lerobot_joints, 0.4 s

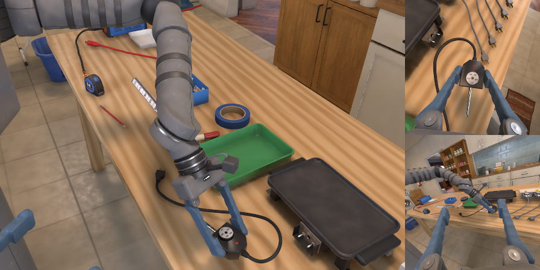R joints -33 28 39 144 -85 72 -68, 325 -229 268, 55 83 -7, 83 -55 -9, 124. L joints 90 21 -114 104 -144 52 50, 563 -45 65, 44 -38 -81, -66 -75 0, 53. Camera 530 -527 688, -3 80 -60, 100 4 0
{"right_j1.pos": -33.1, "right_j2.pos": 27.9, "right_j3.pos": 39.2, "right_j4.pos": 143.8, "right_j5.pos": -85.4, "right_j6.pos": 72.0, "right_j7.pos": -67.8, "right_grip.pos": 100, "left_j1.pos": 90.2, "left_j2.pos": 21.4, "left_j3.pos": -114.5, "left_j4.pos": 104.3, "left_j5.pos": -144.4, "left_j6.pos": 51.6, "left_j7.pos": 49.7, "left_grip.pos": 43}

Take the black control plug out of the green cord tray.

{"right_j1.pos": -33.1, "right_j2.pos": 27.9, "right_j3.pos": 39.2, "right_j4.pos": 143.8, "right_j5.pos": -85.4, "right_j6.pos": 72.0, "right_j7.pos": -67.8, "right_grip.pos": 100, "left_j1.pos": 86.7, "left_j2.pos": 23.6, "left_j3.pos": -116.6, "left_j4.pos": 100.6, "left_j5.pos": -137.0, "left_j6.pos": 38.7, "left_j7.pos": 36.4, "left_grip.pos": 35}
